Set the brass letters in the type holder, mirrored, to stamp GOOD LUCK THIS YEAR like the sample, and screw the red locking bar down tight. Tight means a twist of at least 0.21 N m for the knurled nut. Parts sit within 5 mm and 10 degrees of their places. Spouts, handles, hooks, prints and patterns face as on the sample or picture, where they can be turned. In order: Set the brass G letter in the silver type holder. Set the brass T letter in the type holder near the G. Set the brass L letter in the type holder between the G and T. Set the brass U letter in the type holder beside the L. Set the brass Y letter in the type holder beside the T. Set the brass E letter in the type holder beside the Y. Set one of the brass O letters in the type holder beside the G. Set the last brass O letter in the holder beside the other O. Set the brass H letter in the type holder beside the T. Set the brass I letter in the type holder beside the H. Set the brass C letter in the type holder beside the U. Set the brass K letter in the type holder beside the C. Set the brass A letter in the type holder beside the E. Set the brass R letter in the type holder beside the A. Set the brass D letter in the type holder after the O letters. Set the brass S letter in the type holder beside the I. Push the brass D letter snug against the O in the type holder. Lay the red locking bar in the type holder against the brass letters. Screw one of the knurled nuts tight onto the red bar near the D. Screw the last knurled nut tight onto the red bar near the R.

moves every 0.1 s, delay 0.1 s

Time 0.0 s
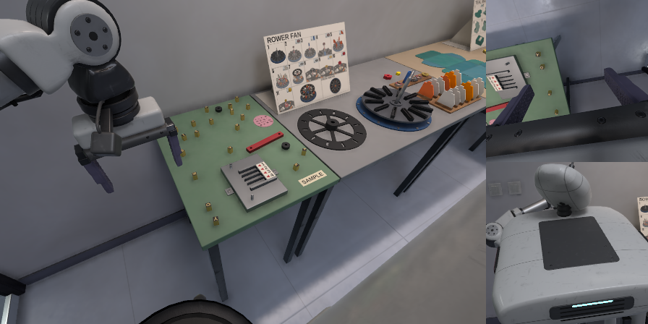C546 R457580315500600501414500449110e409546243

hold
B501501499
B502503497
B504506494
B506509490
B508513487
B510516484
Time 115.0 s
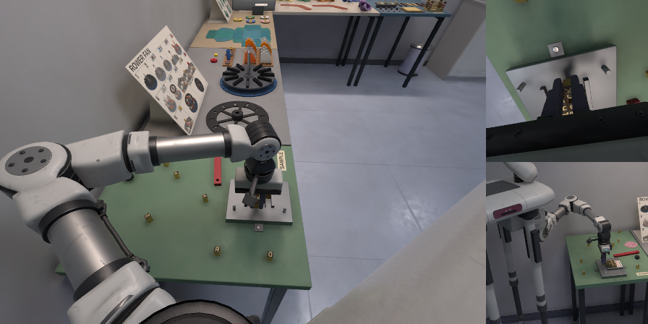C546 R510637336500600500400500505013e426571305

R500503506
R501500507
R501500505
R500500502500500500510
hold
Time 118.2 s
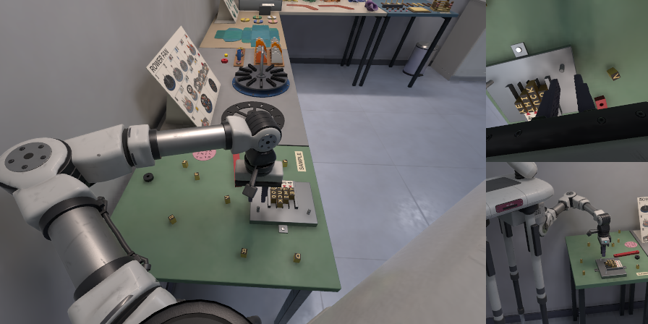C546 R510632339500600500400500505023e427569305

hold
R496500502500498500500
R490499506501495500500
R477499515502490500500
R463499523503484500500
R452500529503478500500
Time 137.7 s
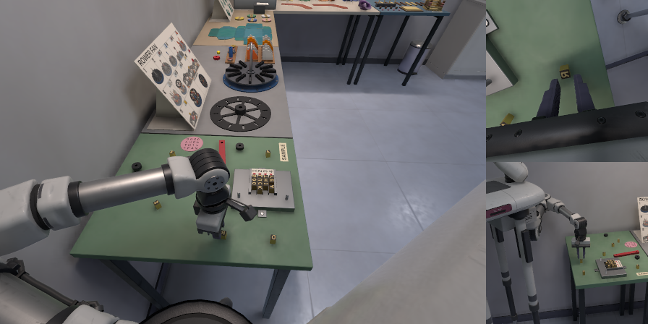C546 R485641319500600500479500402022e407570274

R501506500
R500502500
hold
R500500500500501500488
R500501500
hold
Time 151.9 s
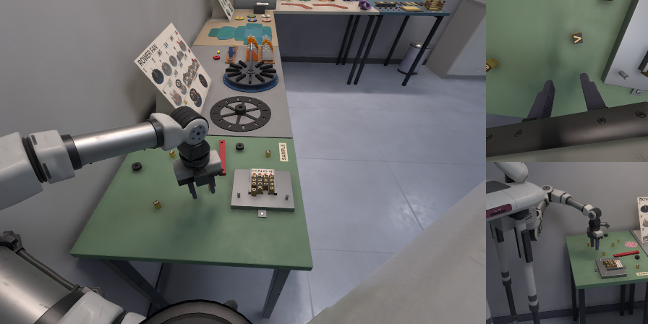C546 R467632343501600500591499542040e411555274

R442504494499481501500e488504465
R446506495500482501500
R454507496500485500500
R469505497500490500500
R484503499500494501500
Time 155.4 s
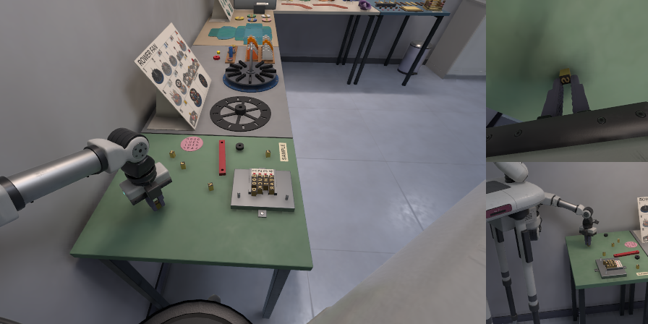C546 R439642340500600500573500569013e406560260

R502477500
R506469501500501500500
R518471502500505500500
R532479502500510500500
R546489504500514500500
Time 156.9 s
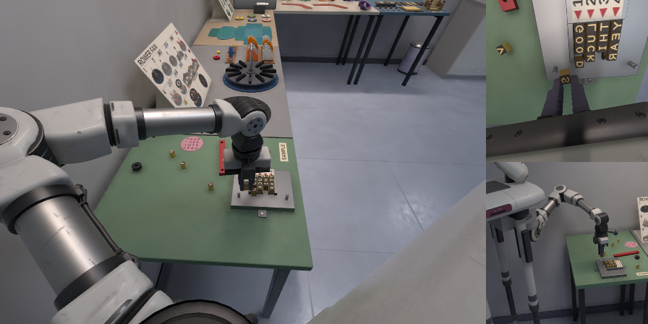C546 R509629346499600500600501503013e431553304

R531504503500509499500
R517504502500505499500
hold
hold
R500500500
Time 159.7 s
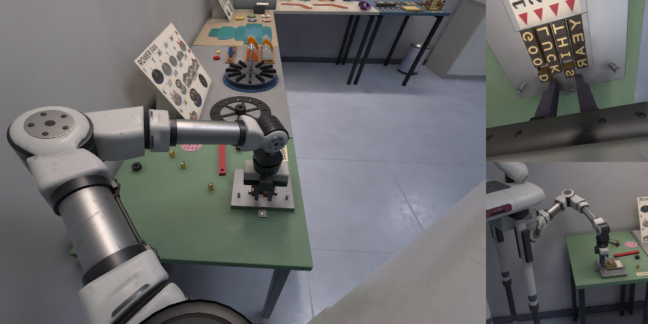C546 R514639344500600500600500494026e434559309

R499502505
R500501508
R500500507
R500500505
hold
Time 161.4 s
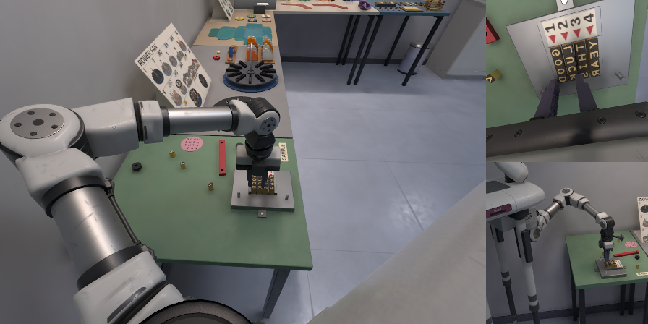C546 R509632356500600500600500496029e434557309

R474501550500497500500
R473501552501497500500
R472501553501497500500
R472501553501497500500
R473504552501497501500
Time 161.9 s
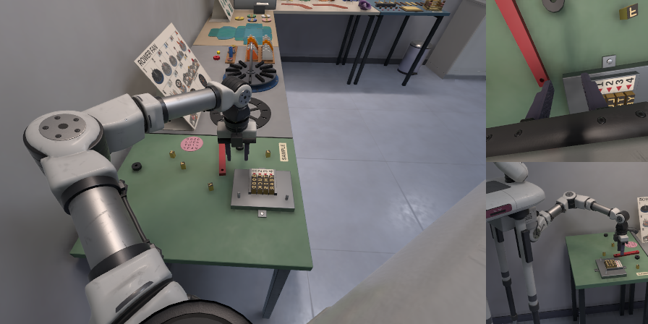C546 R494633384501600499600499502043e438563314

R473507552501497501500
R475510548501497500500
R478511542501498500500
R485509528
R493505515501499501500
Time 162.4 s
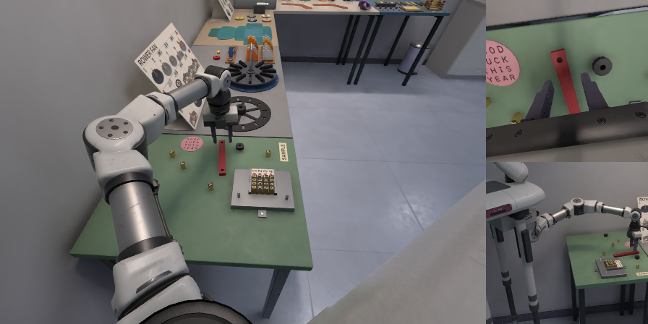C546 R481637406501600499600499507043e449571323

hold
R500500502
hold
R500500500
R500500500500500500490
R500502500
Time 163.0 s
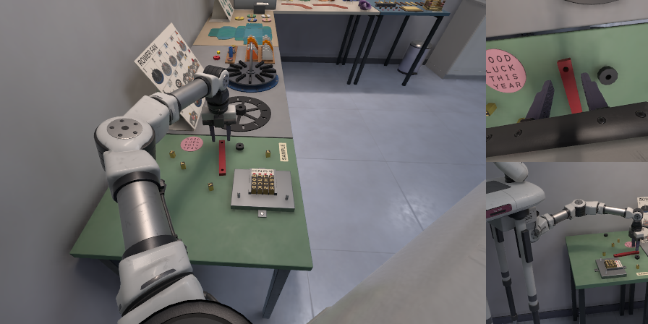C546 R481638408500600500600500507043e450571323

R500506500
R500512499
R501516499
R501516499
R500514500
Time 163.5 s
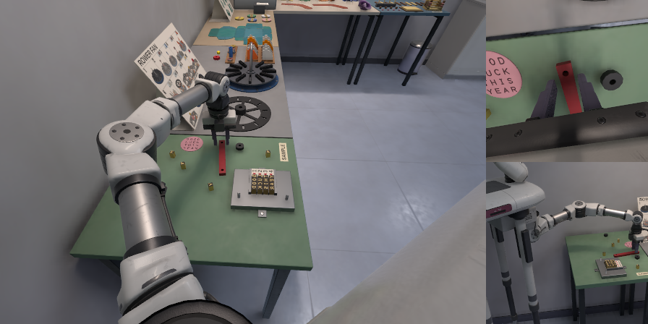C546 R481644408500600500600500507033e450575324

R500508500
R500503500500499500479
R500501500
hold
hold
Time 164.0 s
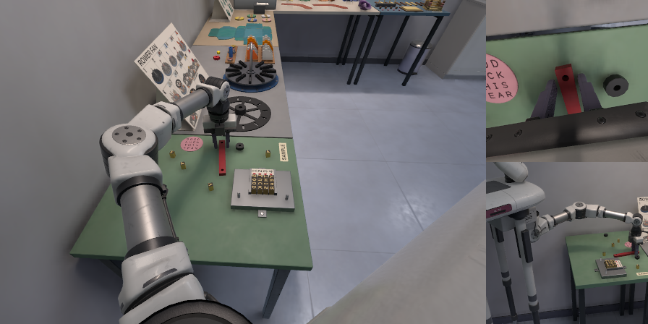C546 R481646408500600500600500508032e450576324

hold
hold
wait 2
R500495500
R500488500
R500476500
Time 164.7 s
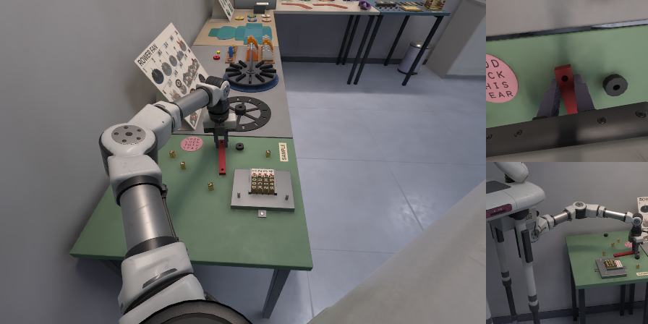C546 R481644408500600500600500508022e450575324

R501468498
R503471492499495500500
R506480483499488500500
R513490467499478500500
R519496452500468500500
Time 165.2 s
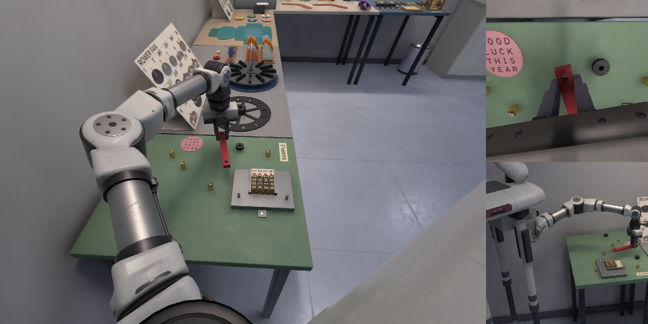C546 R484632400500600500596500526022e444566319

R523499443500462500500
R524499439499460500500
R525500438498460500500
R525500439498459500500e486483481
R525500440499459500500e485495484
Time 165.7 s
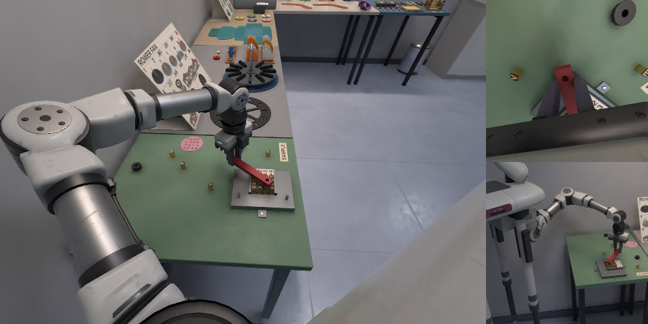C546 R497632368499600501553500584022e433554307

R524500443499462499500e490494487
R519502454499469499500e493496491
R514502467499478500500e494507497
R508502482499488500500e495511500
R503501494499495499500
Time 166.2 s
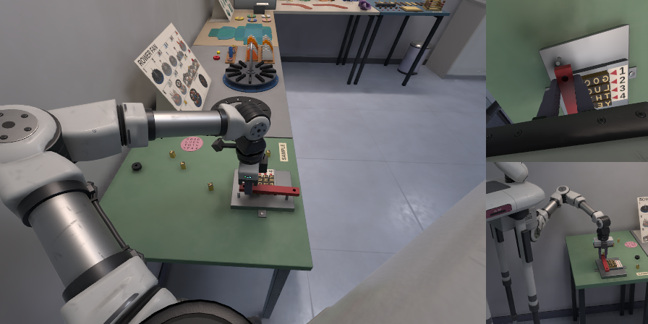C546 R506633347499600500507500600022e429555303

hold
hold
R497500500
R494500500
R490501500
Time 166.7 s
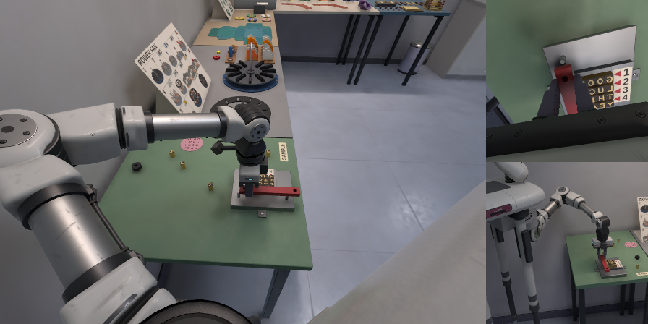C546 R505633347500600500505500600022e428555302

R488502500
R492505500
R497508500
R499507500
R500504500
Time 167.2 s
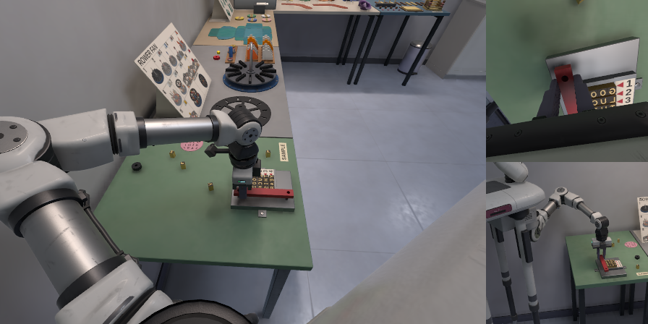C546 R501636347500600500505500600022e426557301

R500501500
hold
hold
R500501500
R500504500
R500507500
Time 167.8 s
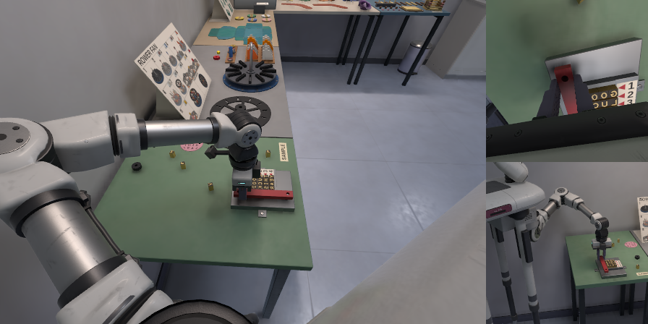C546 R501638347500600500505500600022e426557301

R500509499
R501508499
R501506499500500500510
R500503500500500500509
hold
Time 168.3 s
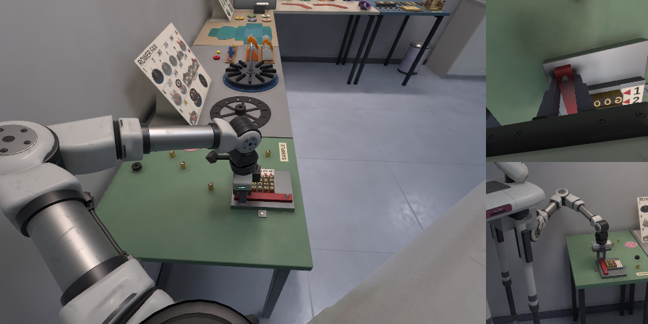C546 R501641347500600500505500600022e426559302

R500500500
R500500500
hold
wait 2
R500495500
R500490500
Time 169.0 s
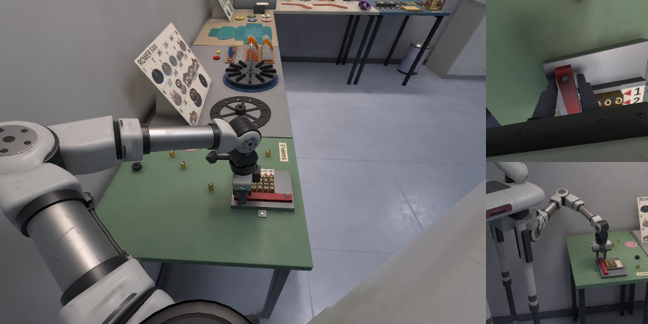C546 R501641347500600500505500600031e426558302

R499483500
R497479501500502500500
R488484505500510500500
R477492509500519500524
R463498514500530499500
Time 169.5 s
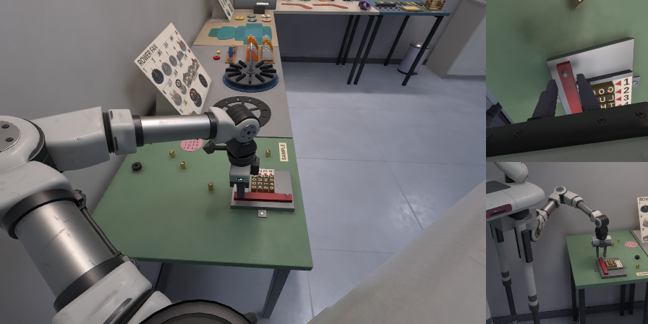C546 R497633348500600500516500599031e424556297

R451499518500539499500
R445500521500544499500
R444501521501546500500
R444501521501547500500
R444500521501547500500
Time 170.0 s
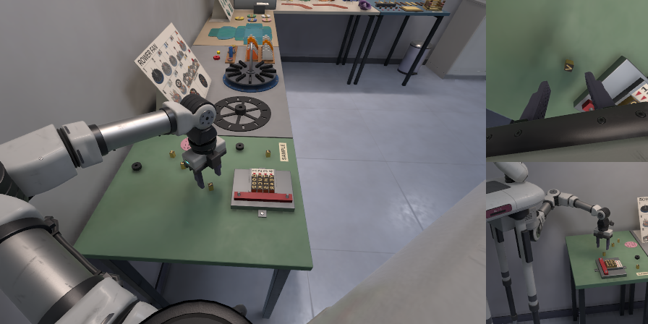C546 R470632358500600500579500561055e414563286

R444500522501546500500
R443500521501546500500
R444500521500547500500
R444501522500547500500
R444504522501547500500
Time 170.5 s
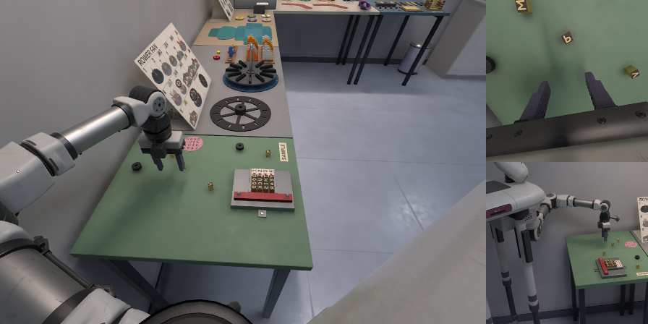C546 R439632370501600499598499479055e412570284

R445506521501546500500
R449509520501542501500
R456510517501537501500
R471508512501525501500
R485504507501513500500
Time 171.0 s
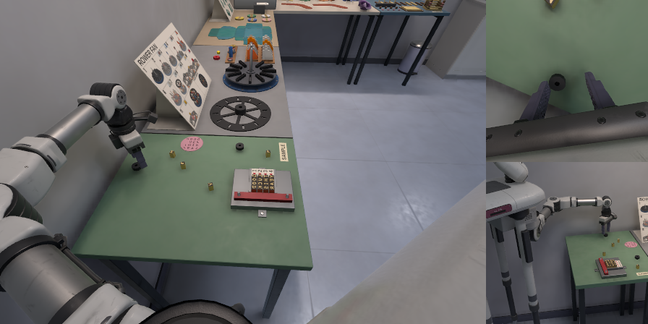C546 R412636379501600500557499418055e414576290

R495501503500506500500
R499500501500502501500
hold
hold
R500502500500503500486
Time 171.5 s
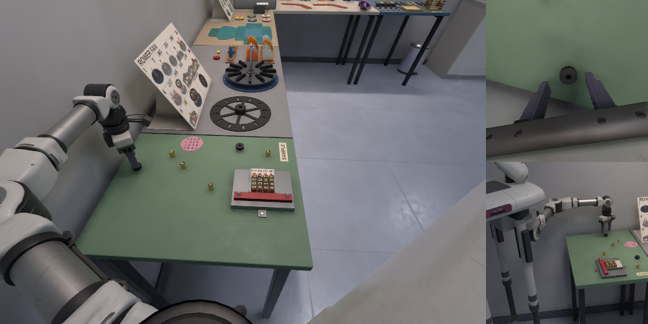C546 R410637381500600500550500414055e414576290

R500506499500507500500
R500512499500508500500
R500516499500507500500
R501516500500505500500
R501513500
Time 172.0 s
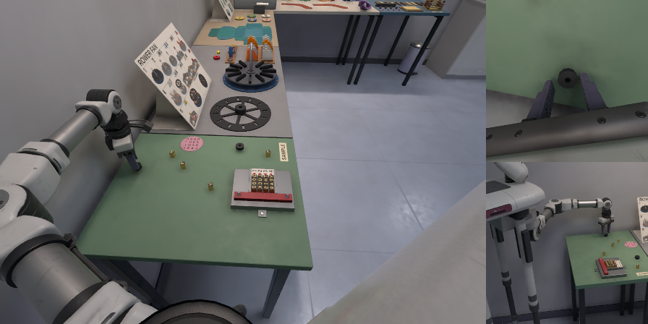C546 R410643380500600500540500408041e414579290

R501508500
R500503500500500500484
R500501500
hold
R500501500
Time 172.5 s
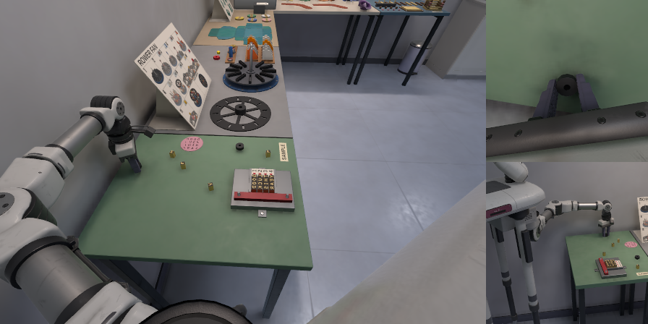C546 R410645380500600500539500408029e414580290

R500501500500500500495
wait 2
R500496500
R500489500
R500476500500499500500
R502468499500497500500
R511470496500490500500
R522479492500480500500
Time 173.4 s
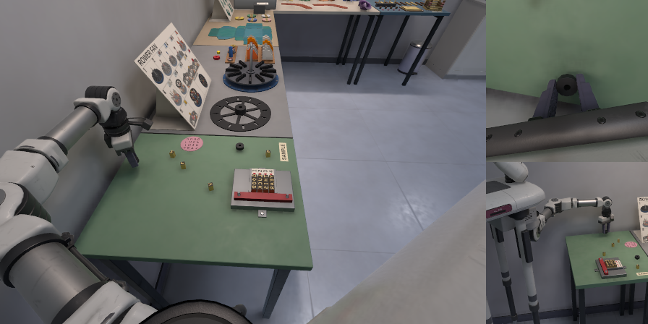C546 R411635380500600500543500410029e414574289

R536489488500467500500
R546496484500458500500
R552500481500453499500
R553501480499451499500
R554500481499450500500e500493498
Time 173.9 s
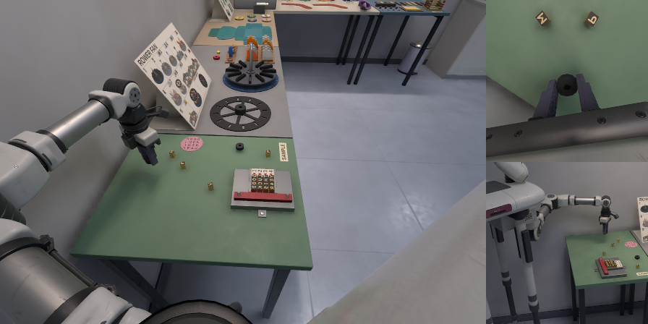C546 R433631372500600501591500459029e412568284

R554500481499450500500
R554500481500450500500
R554500481500451500500
R554500481499451500500
R553500481499450500500
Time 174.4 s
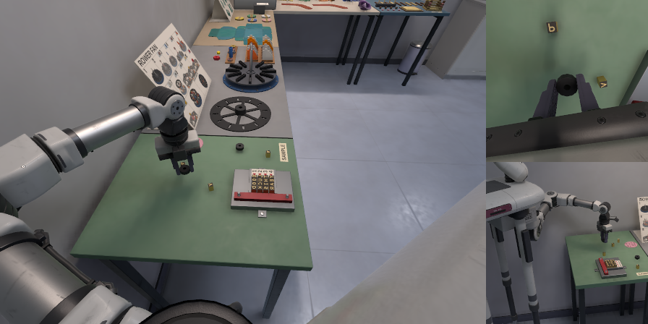C546 R463631362499600500588500548029e415563287

R553500481500450500500
R552500481500450500500
R551500482500451500500
R550501483499454500500
R540503486499462500500
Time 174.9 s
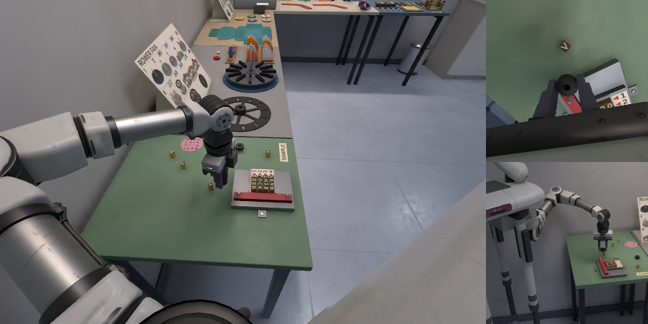C546 R491631351500600500516500599029e424554297

R528505490500473500500e513496513
R515504494500485500500
R505502498500494499500
R501500500
hold
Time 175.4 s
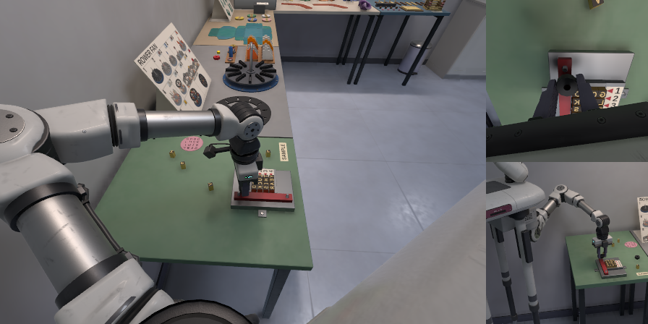C546 R502633348500600500481500598029e428552300

hold
R498500500500499501500
R495500499500497501500
R492500498500495500500
R490501498500495500500
